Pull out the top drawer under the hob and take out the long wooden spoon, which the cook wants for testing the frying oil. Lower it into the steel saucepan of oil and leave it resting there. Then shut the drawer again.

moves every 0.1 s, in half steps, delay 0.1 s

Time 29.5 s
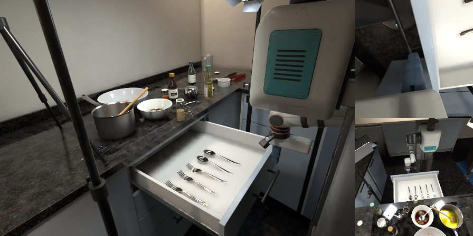C525 R586630408501600500422501563000e625552360

R451502538511500515500
R431502554513500517500
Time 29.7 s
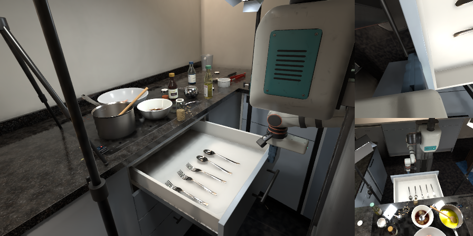C525 R583630411496600503423495563000e625553361

R418502567514500519500
R409502572517500522500
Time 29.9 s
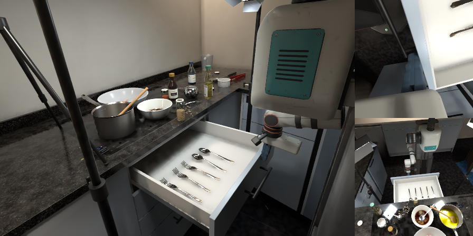C525 R576630416490599508423488563000e622557363

R411502571517502522500
R415502565515502521500
